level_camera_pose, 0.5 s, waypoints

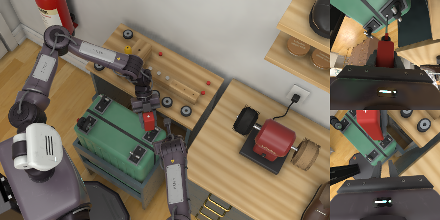R 38 1473 518, -20 90 38, 94 7 33, 20. L -19 1502 612, 15 76 -64, 97 0 23, 42. Base. Camera 2448, 3 91 41, 100 -3 0
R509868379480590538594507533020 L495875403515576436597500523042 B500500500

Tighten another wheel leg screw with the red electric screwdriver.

L495877403515575436597500523032
